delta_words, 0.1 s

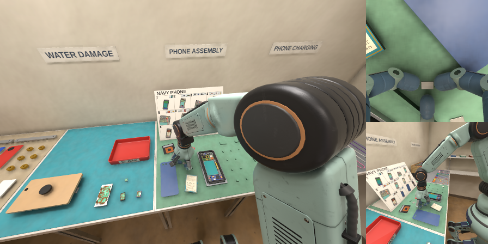R 5 572 353, 0 100 -1, -46 0 89, 21, tips 0 -18 133, 16 9 133, -16 9 133. Base. Camera 576, 0 64 77, 100 0 0

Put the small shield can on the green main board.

R down 5 tipaway 0 open 1t500500500i500500500m501499500 B500500500
